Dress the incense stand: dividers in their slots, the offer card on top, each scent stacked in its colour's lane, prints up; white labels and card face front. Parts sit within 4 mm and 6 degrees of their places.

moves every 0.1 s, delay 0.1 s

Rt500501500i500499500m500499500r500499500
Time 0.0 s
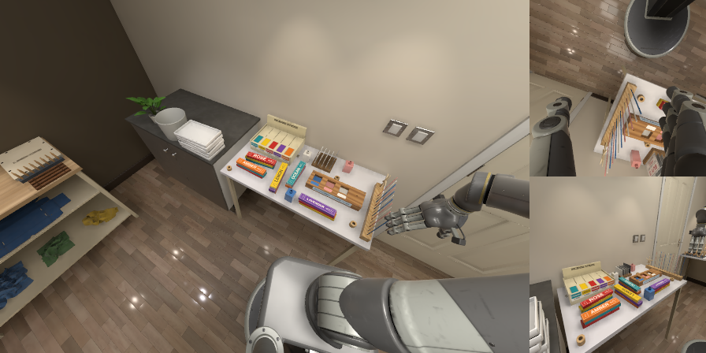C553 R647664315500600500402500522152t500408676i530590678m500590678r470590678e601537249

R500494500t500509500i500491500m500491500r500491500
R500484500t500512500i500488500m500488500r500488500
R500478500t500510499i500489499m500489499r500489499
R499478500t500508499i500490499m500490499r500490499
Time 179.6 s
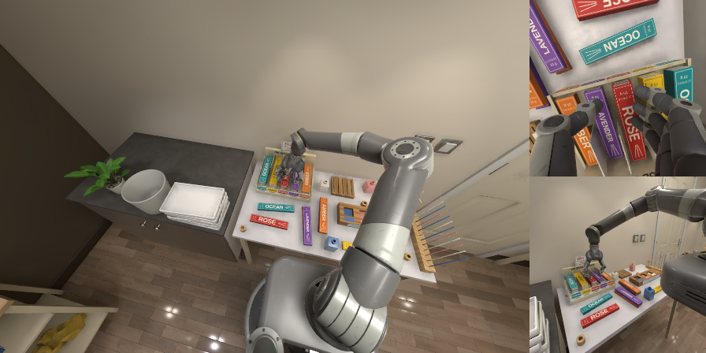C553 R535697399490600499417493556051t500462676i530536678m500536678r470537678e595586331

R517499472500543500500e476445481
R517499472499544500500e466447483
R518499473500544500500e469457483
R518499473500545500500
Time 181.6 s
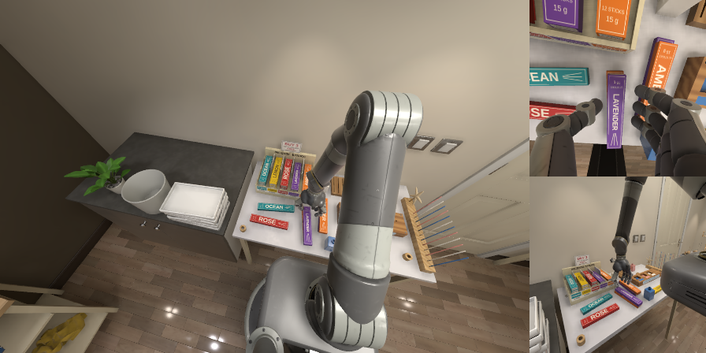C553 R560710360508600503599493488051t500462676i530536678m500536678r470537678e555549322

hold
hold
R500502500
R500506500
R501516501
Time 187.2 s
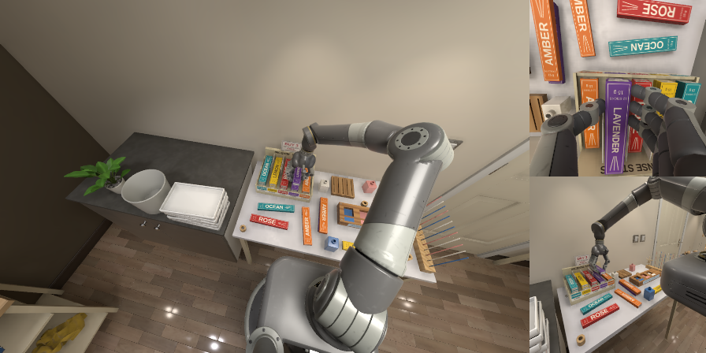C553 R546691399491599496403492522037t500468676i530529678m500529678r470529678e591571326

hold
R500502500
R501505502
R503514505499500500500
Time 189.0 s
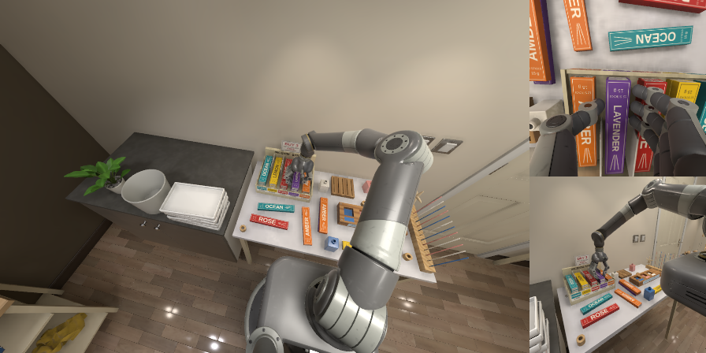C553 R547704402490599494403491522044t500466676i530533678m500533678r470533678e591581332

hold
R500498500
R500494500
R501488499500502500500t500496500i500503500m500504500r500503500
R502480498500509500500i500504500r500504500
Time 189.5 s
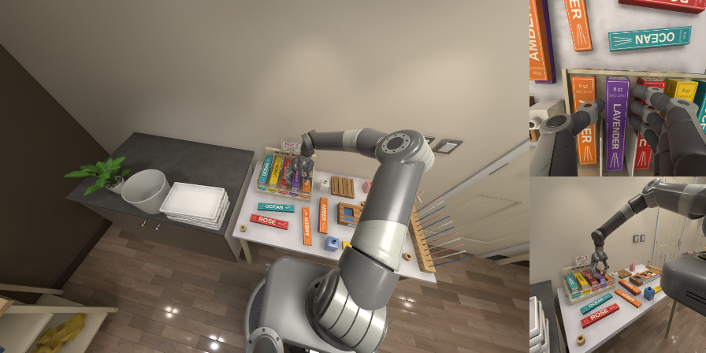C553 R547702402490599494403491523045t500465676i530533678m500533678r470534678e591579331

R503474497500518499500
R508478494500528499500e504478485
R514485489500536499500e507479482
R522492485500540500500e507478481
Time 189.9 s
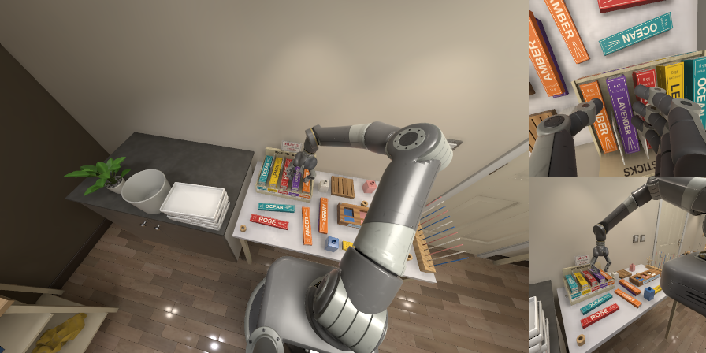C553 R551693399490600499420493560051t500462676i530536678m500536678r470537678e592570325

R525497483499542500500e505478481
R526500481499542499500e502479482
R527500481499543499500
R527499481499543499500
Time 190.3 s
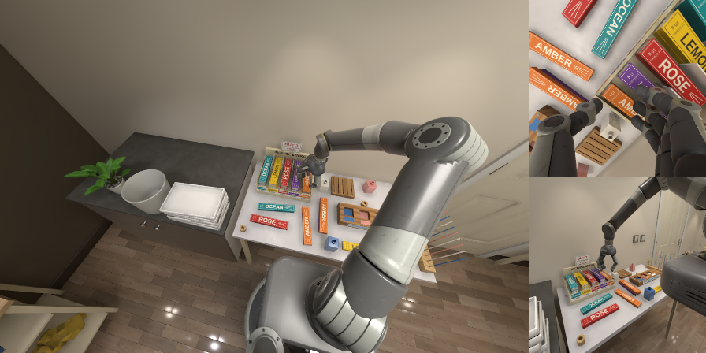C553 R562692391492600504473494596051t500462676i530536678m500536678r470537678e593560317

R527500482499543500500
R526500482499542500500
R527500481499542499500
R526500482499543499500
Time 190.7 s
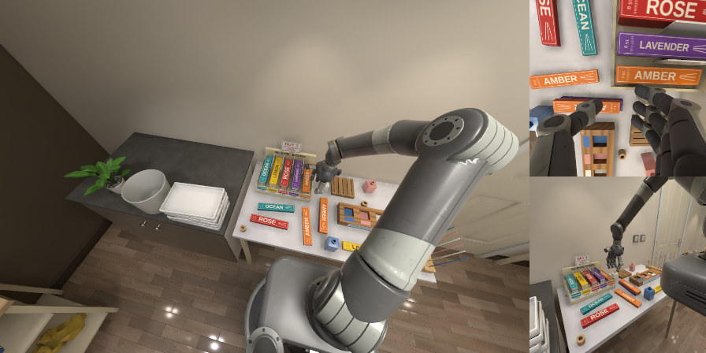C553 R575692383496600507537495593051t500462676i530536678m500536678r470537678e589552311

R525500482499543500500e493489492
R524503484499542500500
R521508486499542500500
R513516491499542500500
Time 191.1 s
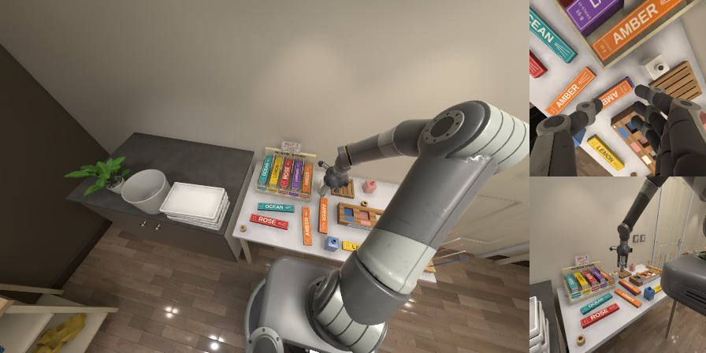C553 R585694376501600507587496550051t500462676i530536678m500536678r470537678e585548309

R506523495499542500500
R503527498499539500500
R501527500500534500500
R500522500500525500500
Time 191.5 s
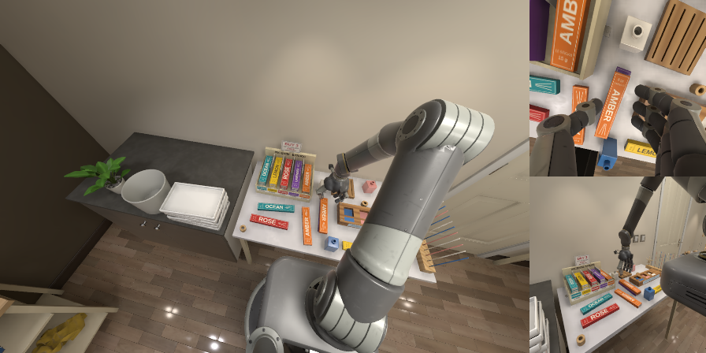C553 R587705375503600504600497493051t500462676i530537678m500536678r470537678e579553318

R499515500500515500500
R500508500500507500500
Re503503501
hold
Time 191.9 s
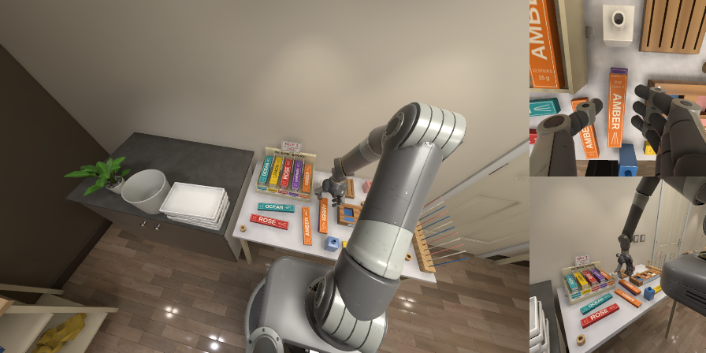C553 R587709375503600503598497478051t500462676i530536678m500536678r470537678e578556321

R500500500
hold
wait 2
R500502500t500501500i500499500m500499500r500498500
R500506500
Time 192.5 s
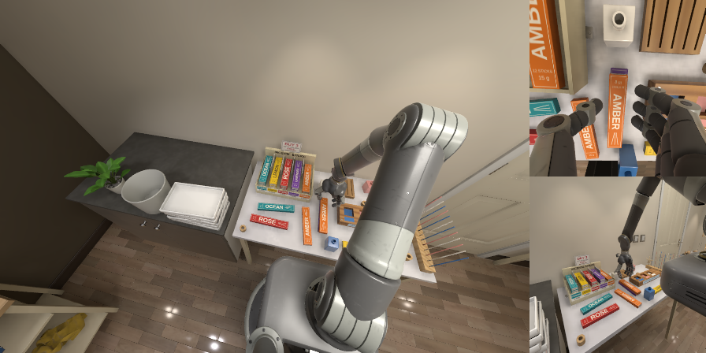C553 R587709375503600503598497479051t500462676i530536678m500536678r470537678e579556321

R502516501
R503524501i500499500m500499500
R501526500
R500523500
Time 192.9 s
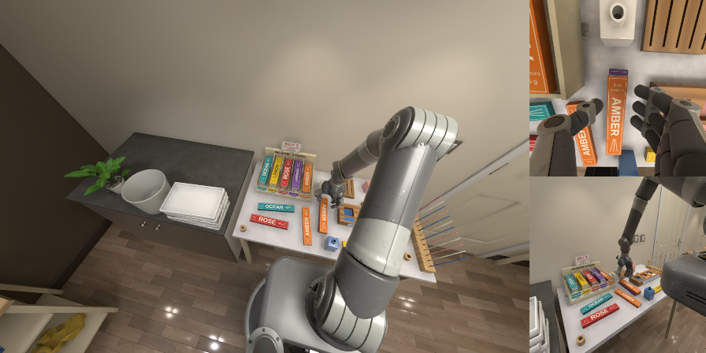C553 R588717375503600503598497479050t500463676i530536678m500536678r470535678e580563326

R500517500
R501511500t500505500i500496500m500495500r500495500
R500506500i500495500r500494500
R500502500t500506500i500495500m500494500r500494500
